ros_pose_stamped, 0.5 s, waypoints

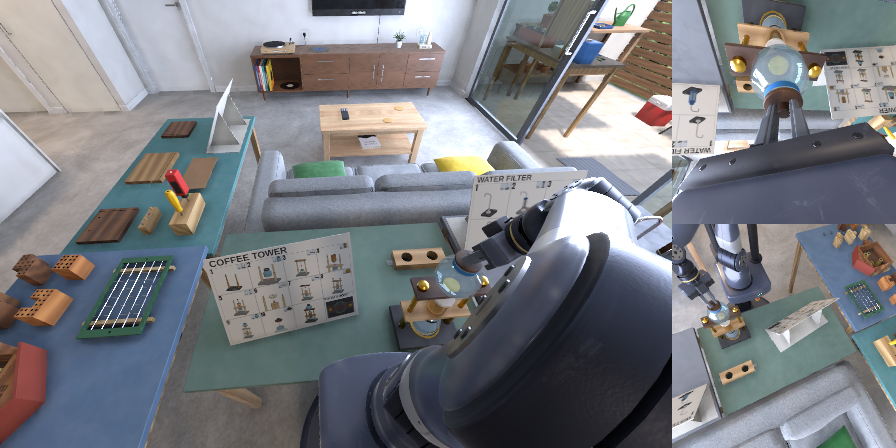R 292 -165 405, 32 15 -94, -41 91 0, 18. Base. Camera 18 147 845, 66 -5 -75, -8 -100 0
pose: {position: {x: 0.2918, y: -0.1647, z: 0.4048}, orientation: {x: -0.208, y: 0.962, z: 0.038, w: 0.175}}
gripper: {position: 0.0180}
base: {forward: 0.0000, left: 0.0000, turn_left: 0.000}

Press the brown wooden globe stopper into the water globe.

pose: {position: {x: 0.2916, y: -0.1644, z: 0.4037}, orientation: {x: -0.208, y: 0.962, z: 0.037, w: 0.175}}
gripper: {position: 0.0350}
base: {forward: -0.0001, left: -0.0001, turn_left: 0.000}
